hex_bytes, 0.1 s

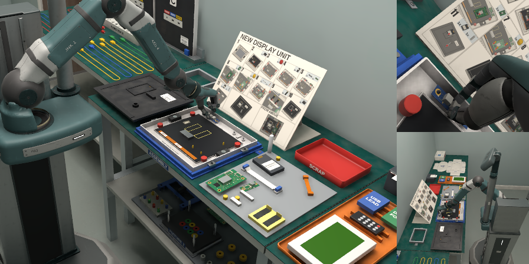R 84 866 1506, 25 97 1, 76 -21 62, 1, tips 16 35 124, 16 58 126, 7 44 67. Base. Camera 900, 2 53 85, 100 -4 0

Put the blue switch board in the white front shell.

8007FF7F5800800800FFF7FC7EE8087F781780D800800800800800800
